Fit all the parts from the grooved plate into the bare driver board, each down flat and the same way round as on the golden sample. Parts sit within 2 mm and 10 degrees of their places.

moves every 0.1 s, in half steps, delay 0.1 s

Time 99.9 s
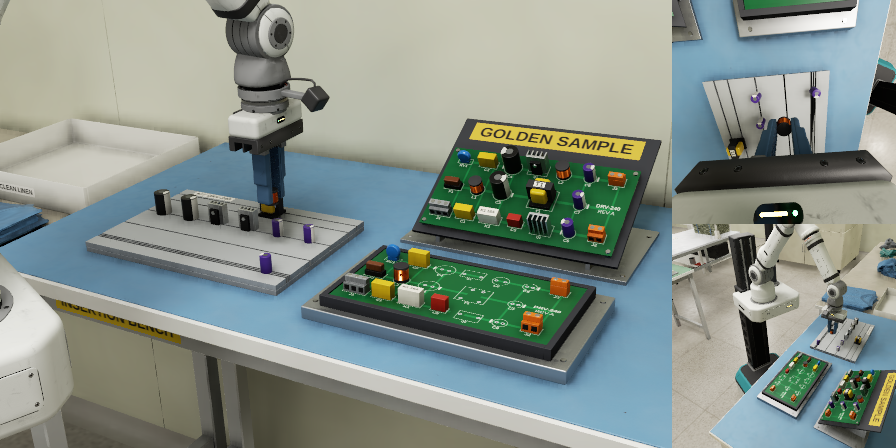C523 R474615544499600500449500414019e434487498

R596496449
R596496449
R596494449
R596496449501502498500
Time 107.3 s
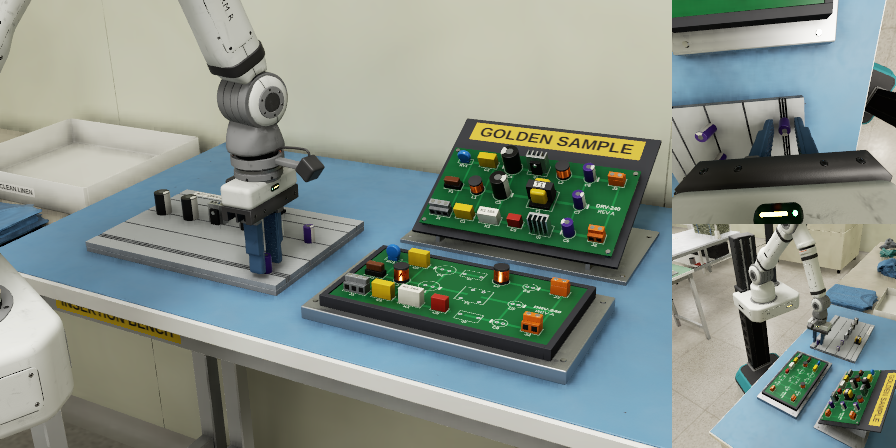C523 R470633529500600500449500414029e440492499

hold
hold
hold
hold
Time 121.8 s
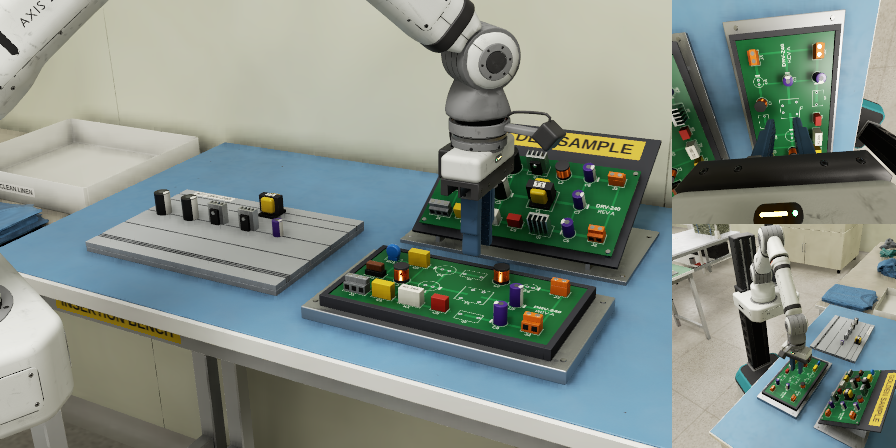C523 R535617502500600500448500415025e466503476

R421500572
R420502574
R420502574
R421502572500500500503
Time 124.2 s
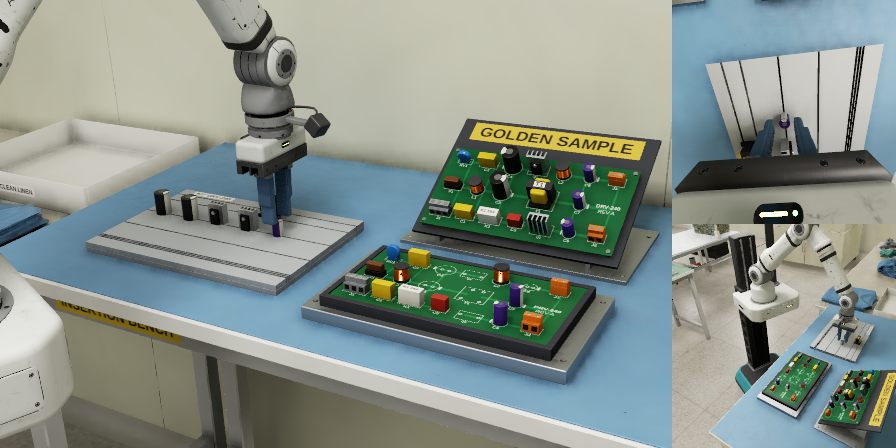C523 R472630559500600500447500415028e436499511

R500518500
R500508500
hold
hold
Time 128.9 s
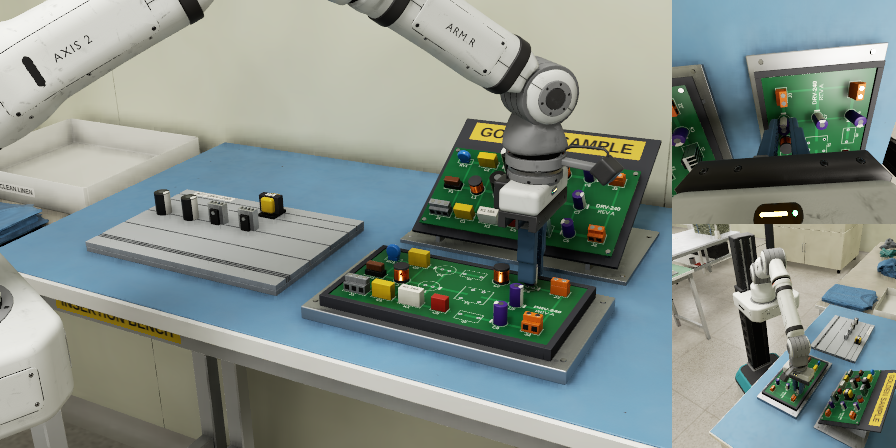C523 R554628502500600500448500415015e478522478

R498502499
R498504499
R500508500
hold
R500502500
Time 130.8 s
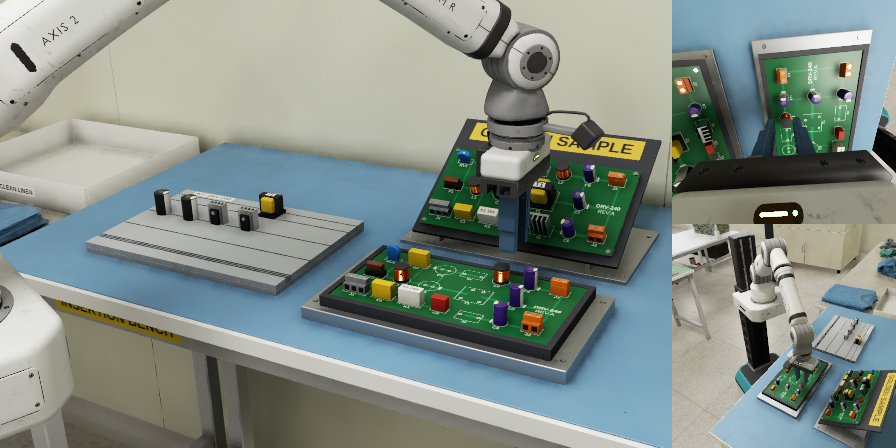C523 R547618506500600500448500415025e472512480

R411498562
R411502562
R410502564500498500503
R410500564
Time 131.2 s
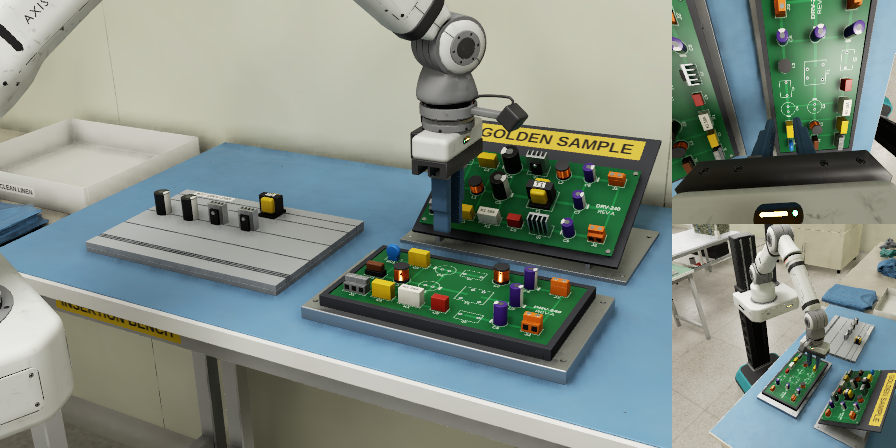C523 R528617520500600500448500415025e461502486

R411500562
R413502560
R411502562
R411502562
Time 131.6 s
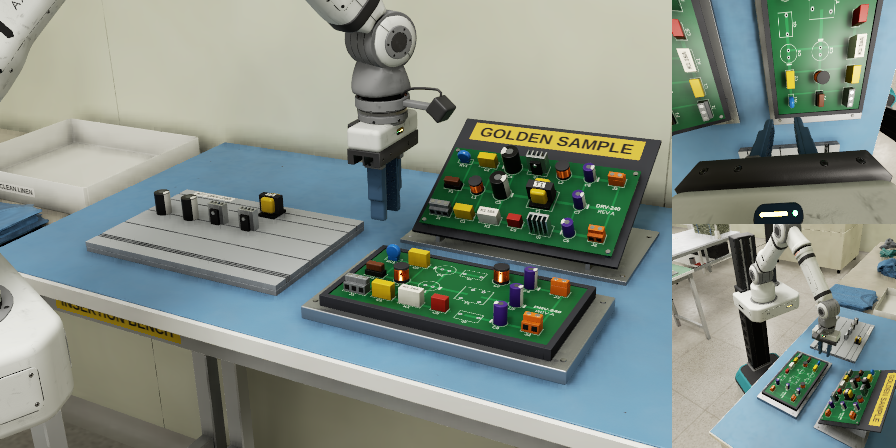C523 R509617533501600500449500414028e451497493

R411502562
R411502562
R411502562
R411502562
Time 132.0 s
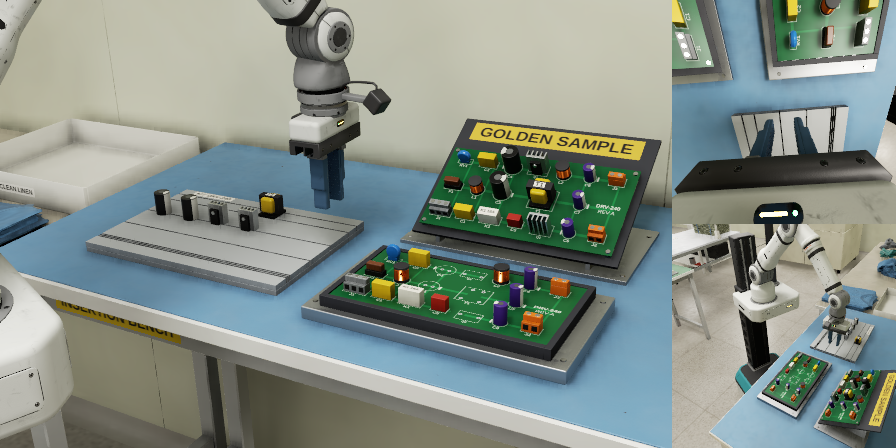C523 R490618546501600500449500414028e442494500

R411504562502498501503
R413506560
R422512555
R436520544
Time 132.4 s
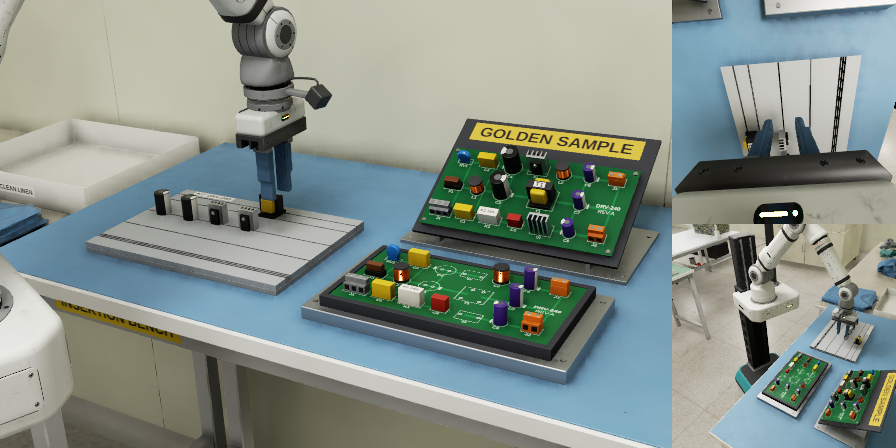C523 R470619559500600500449500414031e433493507

R458524530
R476524517
R489518507
R497508503500500500500
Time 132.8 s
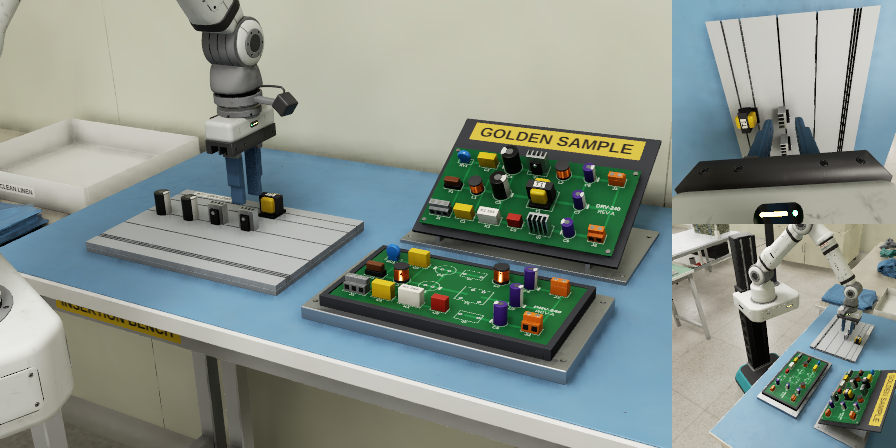C523 R460623566500600500449500414031e429496513

hold
hold
hold
R501510498500502500500
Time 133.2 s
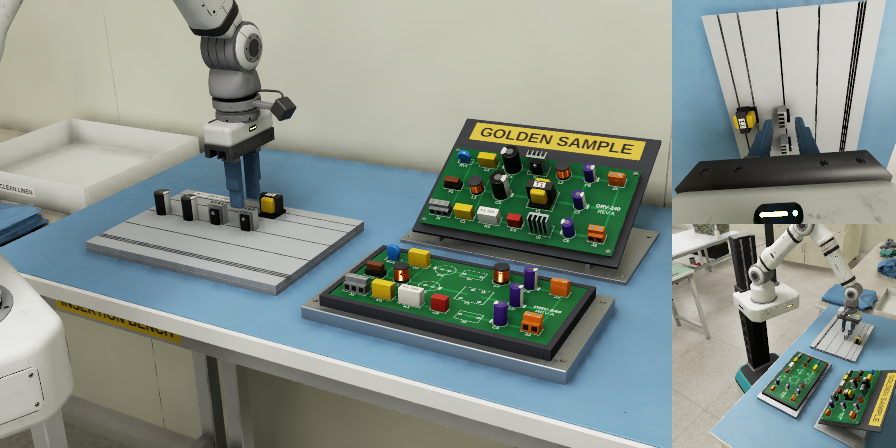C523 R460624567500600500449500414031e429496514

R500524497
R498534499500502500500
R500536500
R500528500
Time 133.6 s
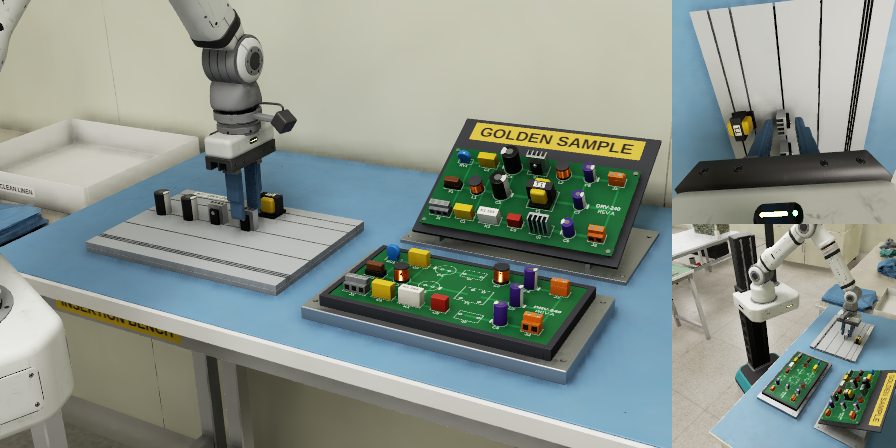C523 R460630567500600500448500414031e430499515

R500520500
hold
R500502500
R500500500500500500469
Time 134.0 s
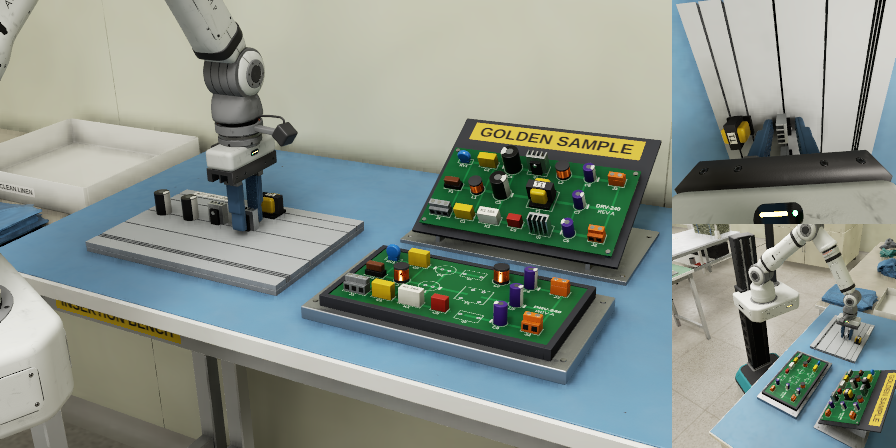C523 R460633567500600500448500414031e431501518

hold
hold
hold
hold
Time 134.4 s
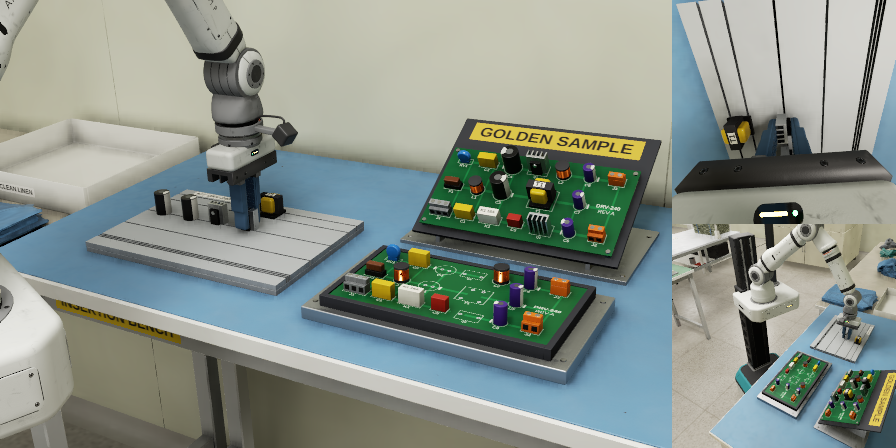C523 R460634567500600500448500414018e431501518

hold
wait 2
R500486500
R501470498
R502448494500496500500
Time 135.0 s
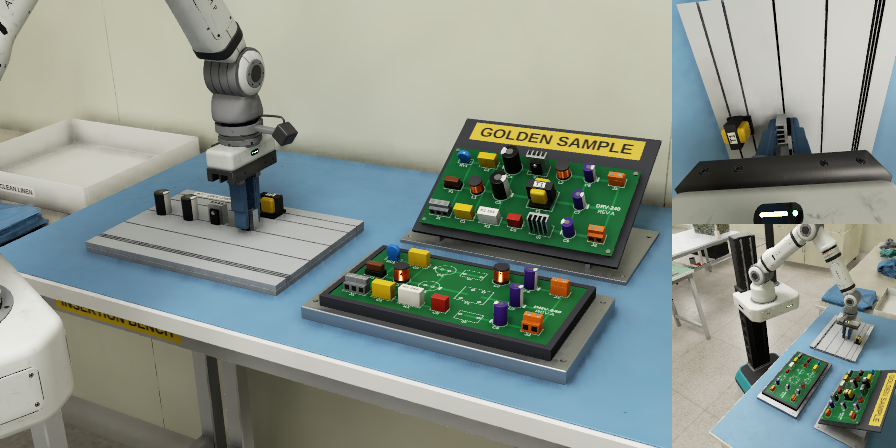C523 R460633567500600500448500414017e431501517

R509432489500488500500
R530434465500466500500
R552448439499444502500
R567468423499428502500
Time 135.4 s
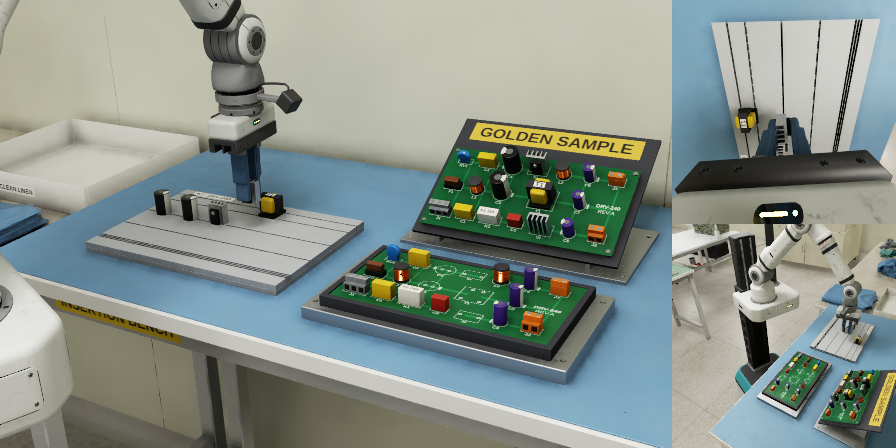C523 R463620563500600500459501409017e429493510

R572484417500420500500
R574492415500412500500
R574494415500406500500
R575494414500400500500
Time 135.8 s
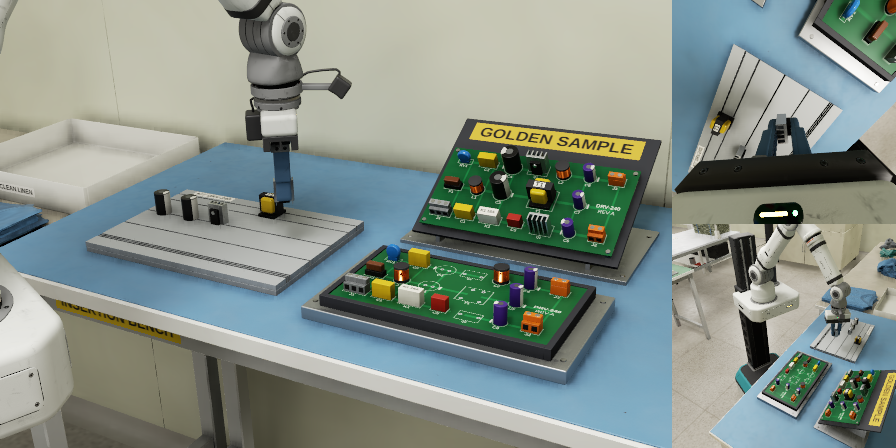C523 R478616546500600500516501401017e435489499

R574494415500396500500
R574494415500396500500
R574496415501394498500
R574496415500394497500
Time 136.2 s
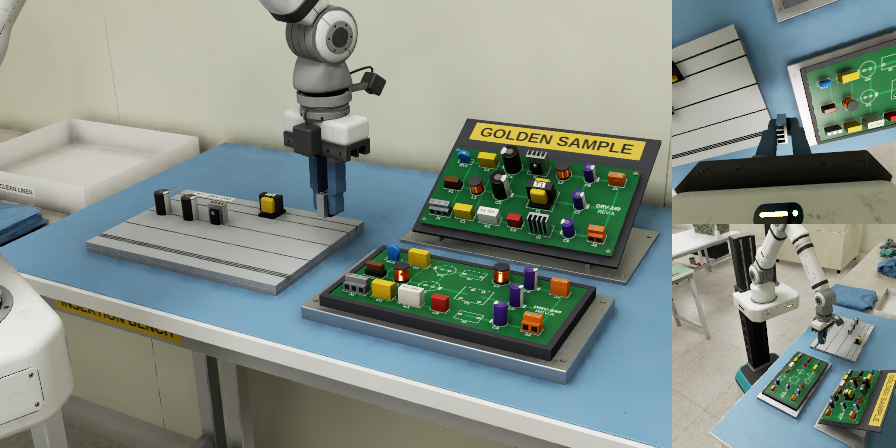C523 R494614528499600501579501439017e443489489

R574494415498394499500
R575494417500398500500
R576494415500402500500
R575496414500406500500
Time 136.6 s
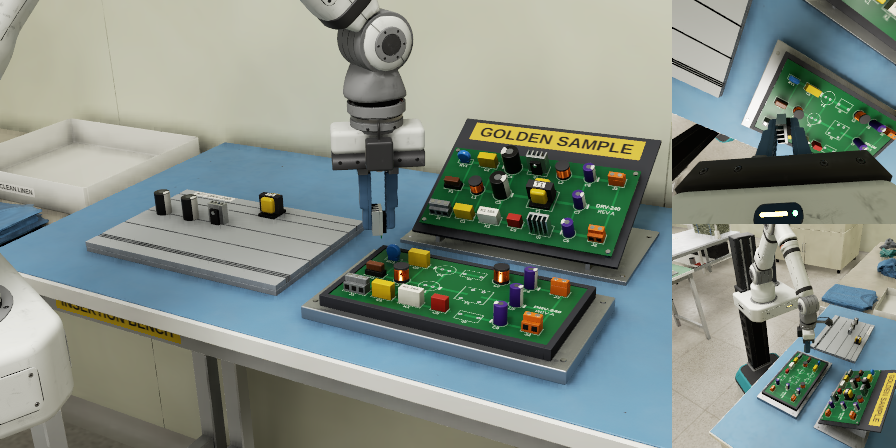C523 R510613510499600500599500511017e451490480

R572498417501412498500
R571510419501420498500
R566524425500430497500
R546542447498450499500
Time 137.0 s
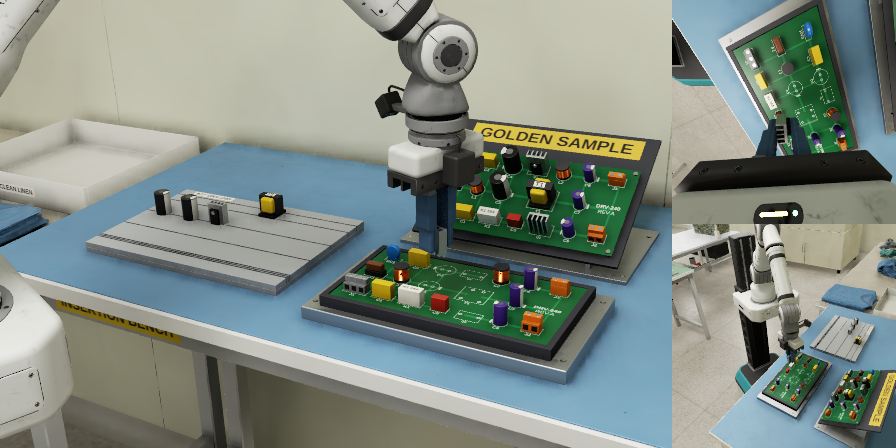C523 R526614492499600501572500569017e459494472

R525552472500472500500
R510546490500488500500
R501532498
R497514500
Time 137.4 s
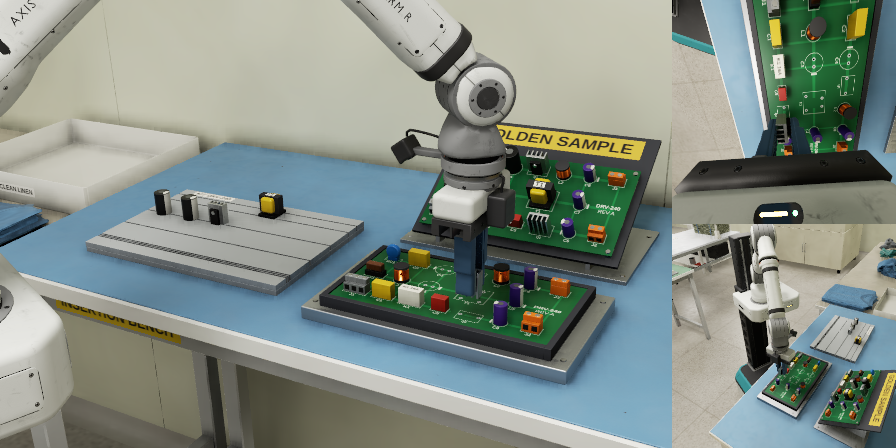C523 R533623484499600500553500585017e467502469

hold
R500500500
hold
hold
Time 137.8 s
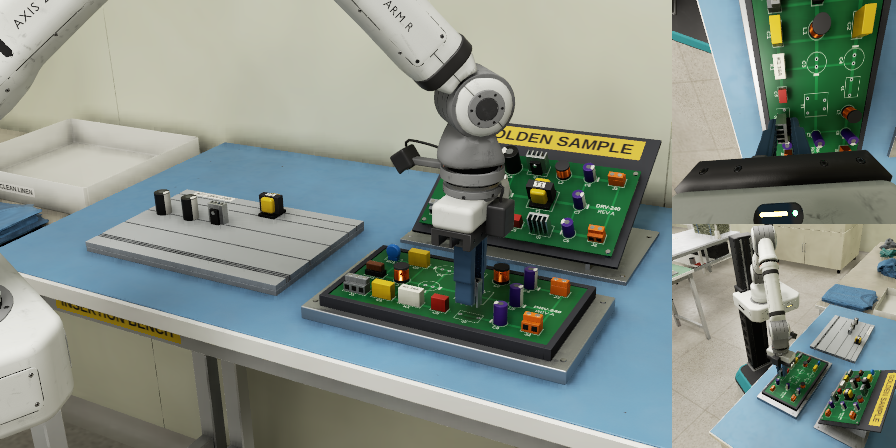C523 R533625484500600500552500585017e467503469

R500506500
R500512500
R500516500
R500514500
